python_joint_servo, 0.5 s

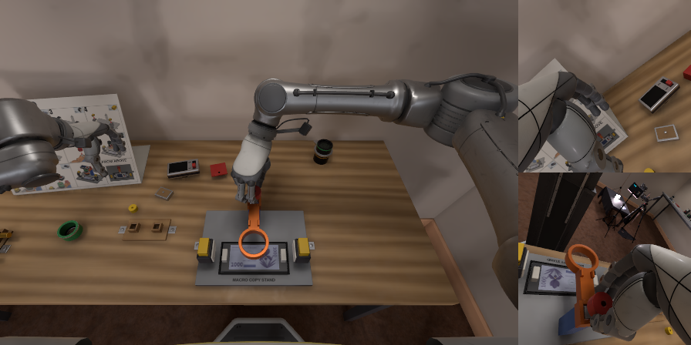R joints 75 36 -72 109 115 -74 -69, 461 13 180, 0 0 -100, -86 50 0, 28, tips 15 27 134, 26 71 136, 7 71 135, -11 47 60. L joints 21 86 -37 133 44 -59 63, 542 391 213, 0 0 -100, -100 1 0, 73, tips 11 -7 134, 25 -96 136, 7 -95 135, -11 -43 71. Torso joints 786. Base. Head 0 52. Camera 131 2 678, 62 0 -79, 0 -100 0
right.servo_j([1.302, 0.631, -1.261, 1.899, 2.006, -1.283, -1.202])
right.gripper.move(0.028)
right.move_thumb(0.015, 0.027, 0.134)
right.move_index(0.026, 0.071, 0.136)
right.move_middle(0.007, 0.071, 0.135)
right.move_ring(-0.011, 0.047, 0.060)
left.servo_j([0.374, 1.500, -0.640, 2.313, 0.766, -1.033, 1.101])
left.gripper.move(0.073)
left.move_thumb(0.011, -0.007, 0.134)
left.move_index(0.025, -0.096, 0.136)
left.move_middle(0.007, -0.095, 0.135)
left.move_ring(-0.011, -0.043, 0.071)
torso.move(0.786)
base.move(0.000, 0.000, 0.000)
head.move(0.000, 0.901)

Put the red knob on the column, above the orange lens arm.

right.servo_j([1.303, 0.619, -1.276, 1.897, 1.984, -1.284, -1.196])
right.gripper.move(0.012)
right.move_thumb(0.014, 0.046, 0.129)
right.move_index(0.024, 0.059, 0.133)
right.move_middle(0.007, 0.063, 0.132)
right.move_ring(-0.011, 0.046, 0.060)
left.move_thumb(0.012, -0.007, 0.134)
left.move_ring(-0.011, -0.043, 0.072)
